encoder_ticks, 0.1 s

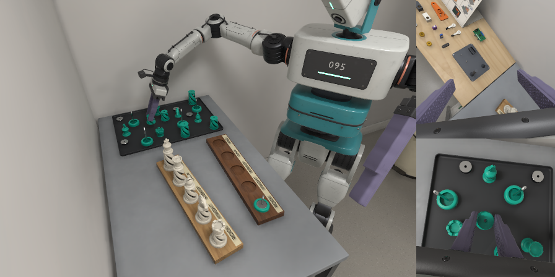R joints 63 106 -82 94 84 -52 31, 343 -685 876, 30 -24 -92, -61 -80 1, 34. L joints 116 23 -89 50 93 -80 59, 701 186 1220, 55 -14 -82, 38 -84 40, 128. Torso joints 352. Camera 1008 80 1506, -65 -44 -62, -55 84 -1
2768,3255,1110,3123,3000,1459,2401,34,3370,2307,1039,2616,3107,1132,2717,128,352

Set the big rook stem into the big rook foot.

2760,3260,1135,3223,2963,1441,2461,0,3370,2308,1039,2617,3107,1133,2717,128,352
